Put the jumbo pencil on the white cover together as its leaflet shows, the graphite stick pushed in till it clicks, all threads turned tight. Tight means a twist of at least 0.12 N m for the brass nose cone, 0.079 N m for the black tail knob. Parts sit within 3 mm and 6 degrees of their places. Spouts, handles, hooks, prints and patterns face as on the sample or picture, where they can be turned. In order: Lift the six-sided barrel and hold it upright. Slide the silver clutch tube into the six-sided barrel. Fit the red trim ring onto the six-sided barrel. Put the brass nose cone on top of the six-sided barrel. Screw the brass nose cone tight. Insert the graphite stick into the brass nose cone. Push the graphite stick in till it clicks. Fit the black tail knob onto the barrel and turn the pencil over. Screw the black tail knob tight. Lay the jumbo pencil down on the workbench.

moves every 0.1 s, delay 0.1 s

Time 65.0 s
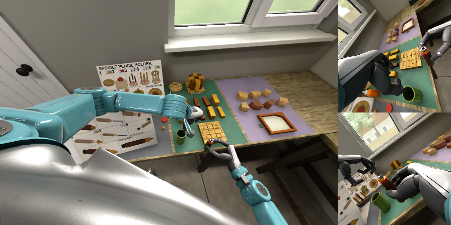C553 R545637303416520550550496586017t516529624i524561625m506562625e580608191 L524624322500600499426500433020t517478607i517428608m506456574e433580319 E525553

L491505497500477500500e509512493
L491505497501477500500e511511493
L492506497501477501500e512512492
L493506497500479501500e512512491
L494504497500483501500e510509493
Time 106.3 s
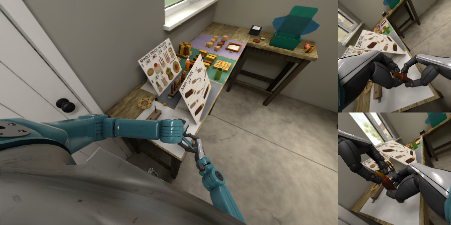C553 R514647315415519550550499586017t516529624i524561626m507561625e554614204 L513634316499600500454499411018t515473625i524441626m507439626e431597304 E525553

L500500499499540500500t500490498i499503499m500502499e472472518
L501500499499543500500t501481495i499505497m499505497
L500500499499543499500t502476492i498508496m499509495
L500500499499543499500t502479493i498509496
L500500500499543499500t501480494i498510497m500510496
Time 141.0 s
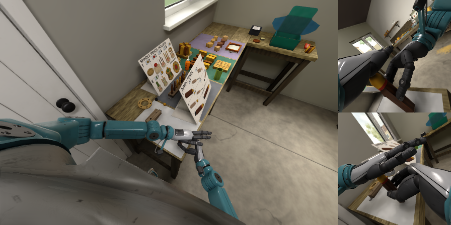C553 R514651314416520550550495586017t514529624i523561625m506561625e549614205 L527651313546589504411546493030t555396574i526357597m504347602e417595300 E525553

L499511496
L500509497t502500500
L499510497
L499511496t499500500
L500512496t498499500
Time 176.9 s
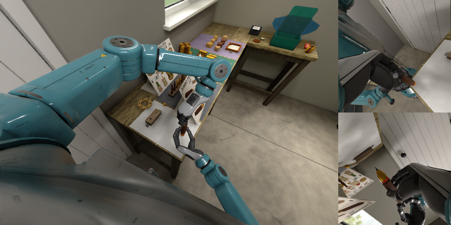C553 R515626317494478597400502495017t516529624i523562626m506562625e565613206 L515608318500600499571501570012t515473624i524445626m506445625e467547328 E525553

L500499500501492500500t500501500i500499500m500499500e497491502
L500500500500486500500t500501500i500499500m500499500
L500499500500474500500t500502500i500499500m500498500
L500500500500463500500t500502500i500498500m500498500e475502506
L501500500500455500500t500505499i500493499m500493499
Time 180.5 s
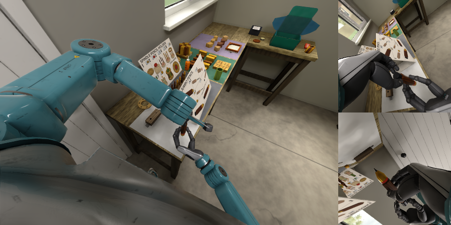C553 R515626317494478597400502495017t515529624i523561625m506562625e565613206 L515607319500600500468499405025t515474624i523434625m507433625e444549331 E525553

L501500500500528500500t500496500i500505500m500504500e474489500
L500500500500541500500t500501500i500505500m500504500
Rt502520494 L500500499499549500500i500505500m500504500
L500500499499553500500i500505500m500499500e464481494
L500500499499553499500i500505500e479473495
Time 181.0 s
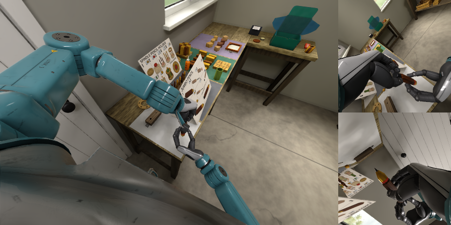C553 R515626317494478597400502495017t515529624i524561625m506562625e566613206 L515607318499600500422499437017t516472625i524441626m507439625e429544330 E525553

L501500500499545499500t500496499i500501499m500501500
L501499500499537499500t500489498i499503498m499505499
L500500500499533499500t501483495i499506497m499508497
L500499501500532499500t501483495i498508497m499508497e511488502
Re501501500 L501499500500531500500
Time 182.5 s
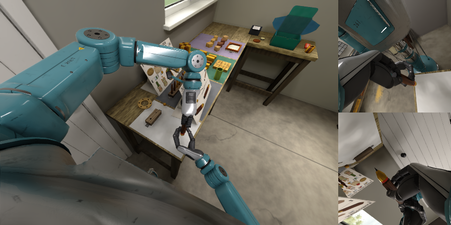C553 R515626317494478597400502495017t516529624i523561625m506561625e566613206 L515608317501600499513501599012t516469624i523444625m506440625e454543331 E525553

L499499501501543501500e531496493
L499499501501531501500t499485495
L499499501501516500500t498487496i499506498
L500499500t498490497i500504498m500506497
Li499504499
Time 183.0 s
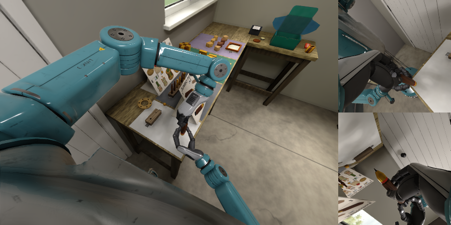C553 R515626317494478597400502495017t515529624i523561625m506561625e566613206 L514607318500600499571501571012t515469624i523444625m506440625e468542328 E525553

Li499504499
Lt500491498i499504499
L500499500500499501500t500496499i500502499m500503499
L500499500500498500500t500501500i500500499m499500500
L500499500500494500500i500499500m500499500
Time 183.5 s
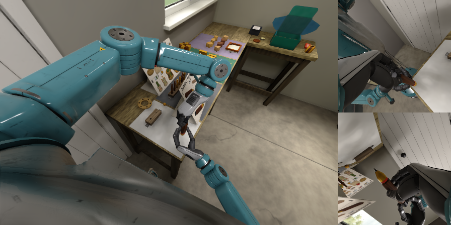C553 R515626317494478597400502495017t515529624i523561625m506561625e566613206 L514607318500600499570501571013t515470624i524444625m507439625e468542328 E525553

L500499500500489500500t500501500i500498500m500498500
L500499500500478500500t500502500i500498500m500498500e487500504
L501500500500466500500t500504500i500496500m500496500
L501500500500456500500t500509500i500487500m500491500
L500500499500451500500i500487500m500491499e462500507
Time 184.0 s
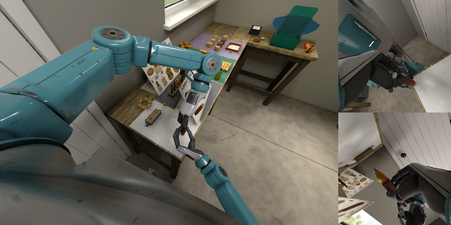C553 R515626317494478597400502495017t516529624i523561625m506561625e566613206 L515607318500600500537500593021t515474624i524440625m507435626e462542330 E525553

L500500500500449500500t500504500i500490500
L501500500500448500500m500497500
L501501500500448500500e455494500
L501500501500448500500i500499500
L500500501500449500500
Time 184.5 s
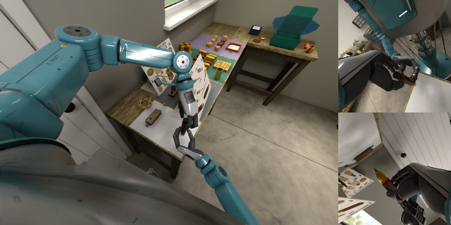C553 R515626317494478597400502495017t516529624i523561625m506561625e566614206 L515607318499600500448500585037t515479624i524428625m507427625e441542332 E525553

L500500500500450500500e470477495
L501500500500456500500e485467496
L501499501500464499500
L500500500500470500500e497480497
R500499500e500499500 L500499499499472500500e493501498
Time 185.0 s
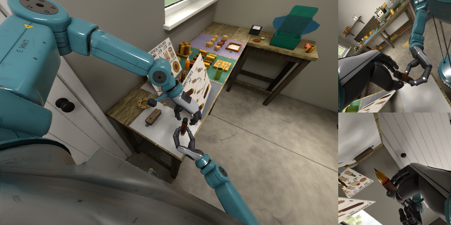C553 R515625317494478597400502495017t516529624i523561625m506561625e566613206 L515607318499600500402499519037t515479624i524427625m507427625e428527329 E525553

Re499497500 L500500500500468500500e489520500
L500500502500464500500
L501500503501460500500
L501500502501454500500
L501499502501449499500
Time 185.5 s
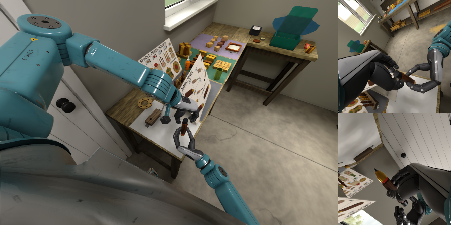C553 R515626317494478597400502495017t516529624i523561625m506561625e566613206 L515608318498600499407498462037t515479624i524427625m507427625e425536330 E525553

L500499502501448499500e537515506
L500499501501451500500
L500500500501459500500
L500500500500470500500
L499500500500484501500
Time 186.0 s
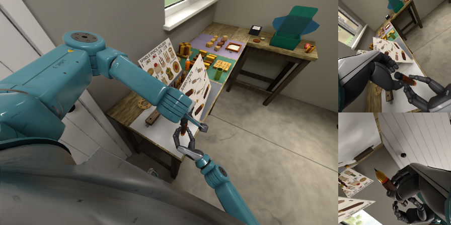C553 R515626317494478597400502495017t516529624i523561625m506561625e566613206 L515607319500600500466500406037t515479624i524427625m507427625e442545332 E525553

L499501500500495501500
Rt500521493
hold
Lt501499500m500501500
L501499500500501500500t501495500i500504500m500505500
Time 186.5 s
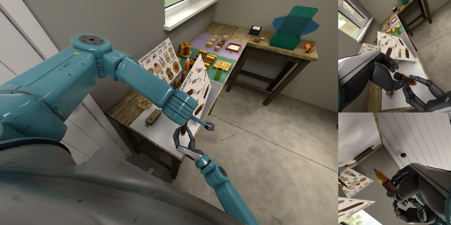C553 R515626317494478597400502495017t515529624i523561625m506561625e566613206 L515607319500600499474499403037t515479624i524427625m507427625e446547332 E525553

L501499499500502500500
L501500499500502500500t500496500i500504500m500505500
L501500500500502500500t500496500i500504500m500505500
L500500500500504500500i500504500m500505500
L500500500500506500500t500496500i500504500m500505500e495494501
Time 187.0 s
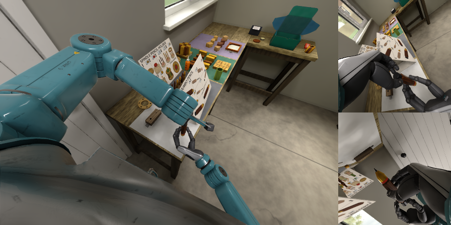C553 R515626317494478597400502495017t515529624i523561625m506561625e566613206 L515607319500600499471499404025t515474624i524433625m507434625e446546332 E525553

L500500500500515500500t500496500i500504500m500505500
L501500500500525500500t500501500i500504500m500505500
L500500500500537500500i500504500m500506500
L500501499499547500500i500504500m500501500e459487495
L500500499499551500500i500504500m500499500
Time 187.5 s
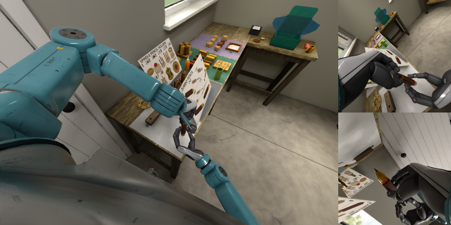C553 R515626317494478597400502495017t515529624i523561625m506562625e566613206 L516607318499600500432499426018t516474624i524439625m507441626e436543332 E525553

L500500499499551500500i500504500e472478495
L501500499499545499500i500504500e488472497
Re500499500 L501499500499537499500i500505500
L501499500499531499500i500505500
Re498498501 L500500501500528499500i500505500e508487500
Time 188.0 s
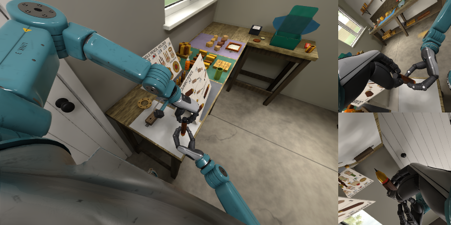C553 R515626317494478597400502495017t515529624i523561625m506562625e566614206 L516607318499600499400499497016t516474624i524445625m507440626e426531329 E525553

L500501501500528500500t500494499i499501499m500503499e504507502
L500500500500530500500t500488498i498503498m499506498
Rt502520493 L500500499500532500500t500485496i498504497m499507497
L500499499500536500500t500485496i498507497m499507497
L500499498499544500500t500484495m500508496
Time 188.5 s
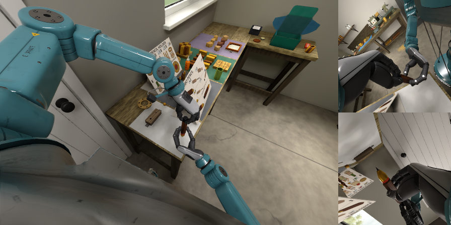C553 R515625317494478597400502495017t515529624i523561625m506561625e566613206 L516607318499600500412499548011t516470624i523446625m506442625e429533330 E525553

L500499498499551499500e533518504
L500499499500555499500
L499499499500555500500e548506501
L499500499500555500500
L500499500500554500500e547500495
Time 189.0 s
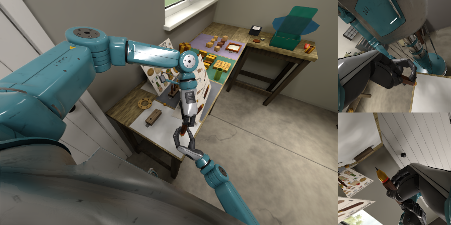C553 R515626317495478597400502495017t516529624i523561625m506561625e566613206 L515608317500600499485501599011t517470624i523447625m507441625e446543332 E525553

L500499501501554500500t499486496
L499499501501551501500e540495492
L499499500501542501500
L500498501501530501500
L500498501501515500500
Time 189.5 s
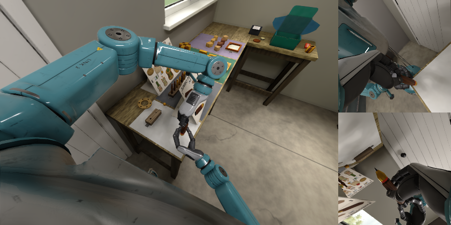C553 R515626316495478597400502495017t516529624i523561625m506561625e566613206 L515607317500600498565501576011t516470624i523447625m507441625e466542329 E525553

L500499500501505500500
Lt498490497i499504498m499507497
L500499500t498491497m499506497
hold
Li500504499
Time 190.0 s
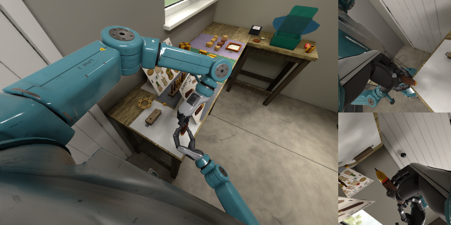C553 R515626317494478597400502495017t516529624i523561625m506561625e566613206 L515607317500600499571501570011t516470624i523446625m506441625e468542328 E525553

Rt500520494i499489496m500493497
L500498500
hold
hold
L500499500500498500500t499492498i499503499
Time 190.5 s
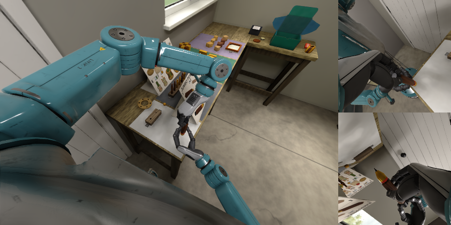C553 R515625317494478597400502495017t516528624i524561625m506561625e566613206 L515607317500600499571501570011t516470624i524447625m506441625e468541328 E525553

L500499500500496500500t499497499i500501499m500503499
L501499500500492500500t500501500i500499500m500499500
L501498500500487500500t500501500i500499500
L501499500500475500500t500502500i500498500m500498500e485499504
L501500500500463500500t500502500i500498500m500498500
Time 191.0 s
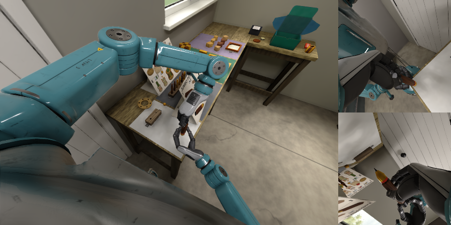C553 R515626317494478597400502495017t516528624i524561625m506561625e566613206 L515607317500600499559501581015t515472624i524445625m506439626e466542329 E525553

L500500500501454500500t500504500i500495500m500496499
L500500499500450500500t500510500i500482500m500489499e459499507
L501499500500449500500t500508500i499481499m500489499
L501499500500448500500t500504500m500493500
L501500500500448500500i499496500e453494499
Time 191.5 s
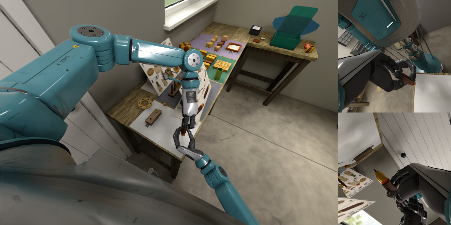C553 R515626317494478597400502495017t515528624i524561625m506561625e566613206 L515607318499600500478500597038t515480624i524427625m506427625e449542332 E525553

L500501501500448500500i500501501
L500501501500449500500m500501500e463483495
L500501501500451500500e474472495
L501499501500459499500i500501500
L501500500500467499500
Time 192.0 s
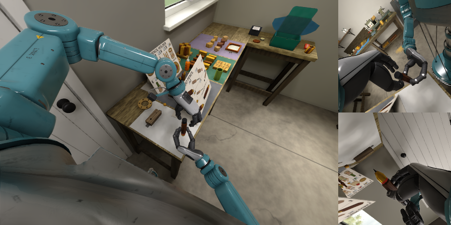C553 R515627317494478597400502495017t515528624i524560625m506561625e566613207 L516608318499600500409499542038t515480624i524426625m506427625e430535331 E525553

L501500499500471500500e498484498
Re501502500 L500500499499471500500e493504499
L500500500499467500500
L500500502500463500500
Rt502521494m500492497 L501499503501458500500
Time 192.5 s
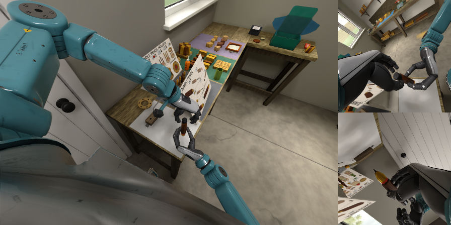C553 R515626317494478597400502495017t515528624i524560625m506561625e566613206 L515607318499600499401499487038t515480624i524427625m506427625e426531329 E525553

L501499503501452500500
L501499502501448499500
L500499501501448499500e541518505
L500500500501453500500
L500500500500462501500e540509501
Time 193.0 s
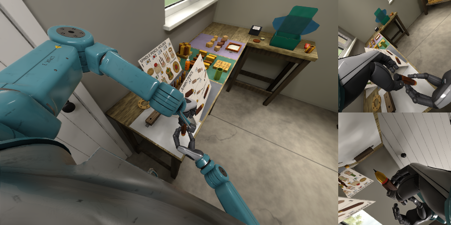C553 R515626317494478597400502495017t515529624i524561625m507562625e566613206 L516607319500600499446500416038t515480624i524427625m506427625e436542331 E525553

L499500500500475501500
L499500500500488501500
hold
Rt503521493m499491496
hold
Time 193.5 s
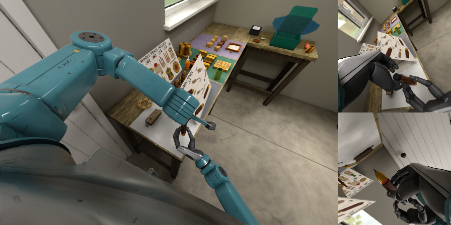C553 R515626317494478597400502495017t515529624i524561625m507562625e566613206 L515607319500600499474499403038t515480624i524427625m506427625e447545332 E525553

hold
hold
L500501500
L500502500
hold
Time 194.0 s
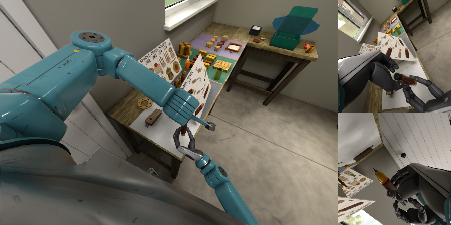C553 R515626317494478597400502495017t515529624i524561625m506561625e566613206 L515607319499600499474499403038t515480624i524427625m506427625e447545332 E525553

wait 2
L500500500500501500500t500496500i500505500m500505500
L500500501500502500500
L499499501500503500500i500505500
L500499500500503499500t500497500i500505500m500505500
L500500499500504499500i500505500
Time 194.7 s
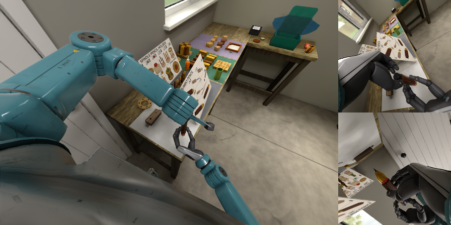C553 R515626317494478597400502495017t515529624i524561625m506561625e566613206 L515607319499600499471499404030t515477624i524432625m506432625e446545332 E525553

L500500500500508500500t500497500i500505500m500505500
L500500500500518500500t500497500i500505500m500505500
L500500500500529500500t500497500i500505500m500505500e473490499
L500501499500540500500t499496500i500505500m500505500
L501500499500548500500i500505500m500505500
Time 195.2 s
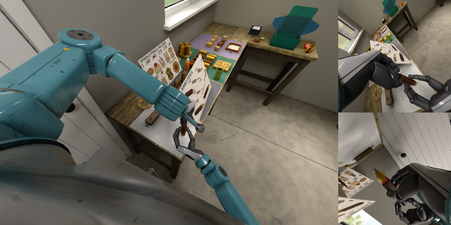C553 R515626317494478597400502495017t515529624i524561625m506561625e566613206 L515607319500600499448499415019t516473624i524439625m506439625e439543332 E525553

L500500499499551500500t499501500i500505500m501500500e465481494
L500500499499550500500i500506500m500499500
L500500500499543499500t500497499i500501499m500502499e492471497
Re500499500 L501500500499534499500t501488498i499503498m499506498
L500500500499528500500t501481495i498505497m500509496
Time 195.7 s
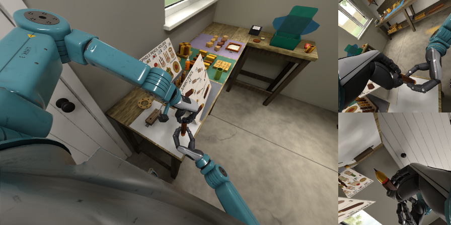C553 R515626316494478597400502495017t516529624i524561625m506562625e566613206 L515607318499600500401499484016t515474624i524445626m506441625e426532329 E525553

L500499501500527500500t501479494i498508497m500509496e506492500
L500501501500529500500t501481494i498509497m500510496
L500500500500531499500
L500500499500532499500
L500499498500537500500t500482494
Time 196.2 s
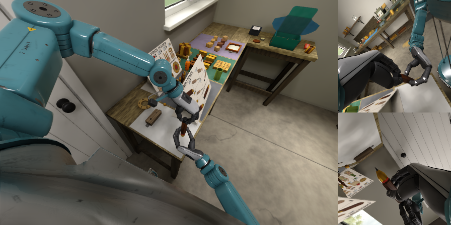C553 R515627317494478597400502495017t516529624i524561625m506561625e566613206 L516608318499600500406500535012t517470624i524445625m507442626e428531330 E525553

L500500498500546500500
L500500499499552500500
L500500500499554500500e543511503
L499499500500554500500
L499499499501554500500e548501498
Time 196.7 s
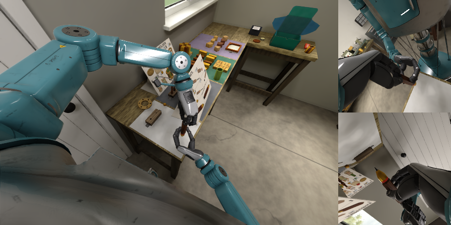C553 R515626317495478597400502495017t516529624i524561625m506561625e566613206 L515608318500600499461501592012t517470624i524445625m507441626e442542332 E525553

L499499500501555500500
L499500501501555500500e545497492
L499500501501549500500
L499499501501539501500
L500499501501526501500m499511495
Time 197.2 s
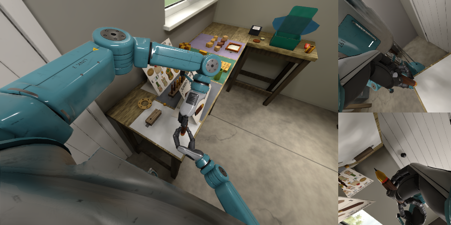C553 R515626317494478597400502495017t516529624i524561625m506561625e566613206 L515608317501600498553501585012t517470624i524445625m507441626e464543329 E525553

L500499501501512500500
Lt498488497i499505498m499509496
hold
hold
hold
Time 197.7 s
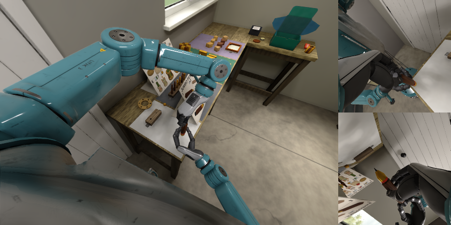C553 R515626317494478597400502495017t516529624i524561625m506561625e566613206 L515608318500600499571501571012t516470624i524445625m507441626e468542328 E525553

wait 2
Lt500486496
hold
Li499506498
Lt500485496m499510495
hold
Lt500488497i499504499m499508497
L500499500500499500500t500496499i499501499m500503499
L500499500500497500500t500501500i500499500m500499500
L500499500500492500500t500502500i500499500m501499500e497498502
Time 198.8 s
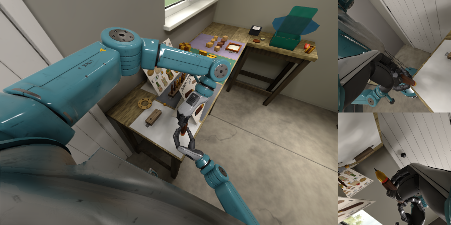C553 R515626317494478597400502495017t516529624i524561625m506561625e566613206 L515608318500600499570500571013t516470624i524444626m506441626e468542328 E525553

L501499500500486500500t500502500i500498500m500498500
L501499499500475500500t500502500i500498500m500498500
L500499499500463500500t500505500i500493500m500493499e475501506
L500501500500454500500t500510500i500485500m500488499
L501501500500450500500t500507500m500490499e459500506
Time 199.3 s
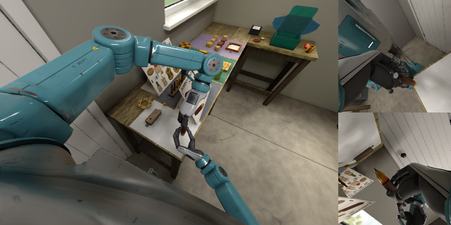C553 R515626317494478597400502495017t516529624i524561625m506561625e566613206 L515607318500600500532500595024t515475624i524439626m507435626e458542331 E525553

L501501500500449500500t500503500
L501499500500448500500t500499500e455495503
Rm500492497 L500500500500448500500
L500500501500449500500e458489497
L500499501500450500500
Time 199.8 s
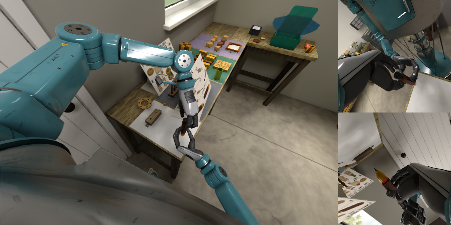C553 R515626316494478597400502495017t516529624i524561625m506561625e566613206 L515607318499600500451499587038t515480624i524427626m507427625e439540332 E525553

L501500501500451500500e476472495
L501500500500458499500
L501499500500466499500
L500500500499471500500e500480497
Re500499500 L500500499499472500500e493503499
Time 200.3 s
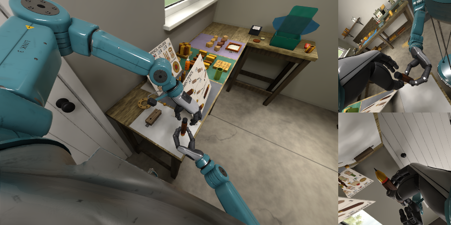C553 R515626317494478597400502495017t516529624i524561625m507561625e566613206 L515607318499600501403499526037t515479624i524427626m507427625e429527330 E525553

L500500500500469500500e484529500
L501500502501464500500e486540501
L501500503501458500500
L501499503501452499500
L501499502501449499500
